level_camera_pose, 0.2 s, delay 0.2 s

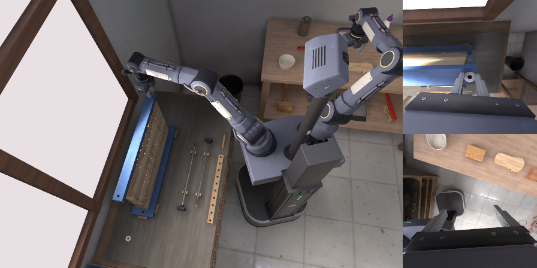R 631 1117 986, 0 100 0, 98 0 19, 110. L -358 1109 803, 0 100 0, 30 0 95, 25. Base. Camera 1517, -8 89 45, 100 9 0
R658779496500600500598500519110 L411777451500600500530500595025 B500500500

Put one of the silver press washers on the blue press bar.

L411777451500600500530500595040
